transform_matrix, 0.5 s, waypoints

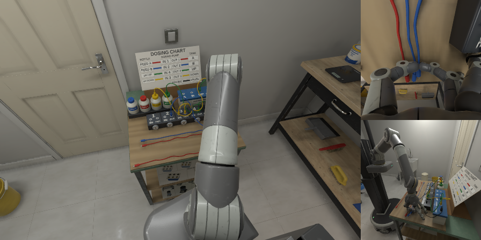R 505 -444 780, -1 -7 -100, 94 -34 1, 0, tips 0 -16 158, 30 114 165, 0 5 161, -30 108 169. Base. Head -28 50. Camera 8 121 1665, 57 -30 -77, -46 -89 0
matrix: 0.339 0.941 -0.014 0.505 0.938 -0.339 -0.074 -0.444 -0.074 0.012 -0.997 0.780; gripper: 0.000; thumb: 0.000 -0.016 0.158; index: 0.030 0.114 0.165; middle: 0.000 0.005 0.161; ring: -0.030 0.108 0.169
base: 0.000 0.000 0.000
head: -0.480 0.878

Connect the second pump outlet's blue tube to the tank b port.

matrix: 0.338 0.941 -0.031 0.503 0.938 -0.340 -0.068 -0.440 -0.074 -0.006 -0.997 0.799; thumb: 0.000 -0.002 0.151; index: 0.030 0.104 0.171; middle: 0.000 -0.015 0.147; ring: -0.030 0.103 0.173
